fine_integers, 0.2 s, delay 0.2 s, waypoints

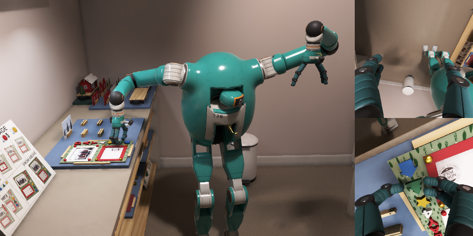R 76 -536 30, 2 -1 -100, 88 -47 2, 35, tips 0 -27 130, 12 25 131, -12 26 131. L 268 348 335, 0 0 -100, 0 -100 0, 126, tips 0 75 145, 12 -74 147, -12 -74 147. Base. Camera 1666 -434 745, -93 11 -35, 13 99 -3
7606,-53615,2976,26780,16132,158,3519,0,-2682,12974,1152,2525,13103,-1152,2569,13106,26836,34790,33504,-31414,2,-2,12610,0,7512,14545,1151,-7405,14655,-1151,-7406,14655,0,0,0

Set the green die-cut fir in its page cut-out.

7606,-53615,3976,26779,16133,158,3530,0,-2689,12978,1152,2538,13094,-1152,2584,13098,26827,34791,33503,-31413,1,6,12610,0,7512,14545,1152,-7405,14655,-1151,-7405,14655,-47,-5,-3
